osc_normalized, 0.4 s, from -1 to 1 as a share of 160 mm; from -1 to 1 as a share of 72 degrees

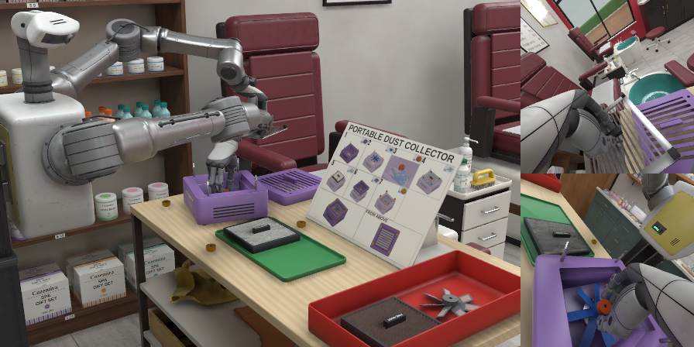R 573 79 63, 0 2 -100, -90 -44 -1, 29, tips 15 27 134, 26 73 134, 7 73 135, -11 46 60. L 780 220 204, 0 0 -100, -94 -34 0, 7, tips 16 -37 134, 25 -61 135, 6 -60 134, -11 -47 60. Base. Camera -276 -1427 669, 52 80 -31, 84 -55 -1

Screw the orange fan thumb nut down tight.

[-0.001, -0.004, 0.000, 0.001, 0.000, 0.645, 0.40, 0.000, 0.000, 0.000, 0.000, 0.002, 0.006, 0.000, 0.000, 0.000, 0.000, -0.013, 0.053, 0.000, 0.000, 0.000, 0.000, 0.000, 0.000, 1.00, 0.000, 0.000, 0.000, 0.000, 0.000, 0.000, 0.000, 0.000, 0.000, 0.000, 0.000, 0.000, 0.000, 0.000, 0.000]
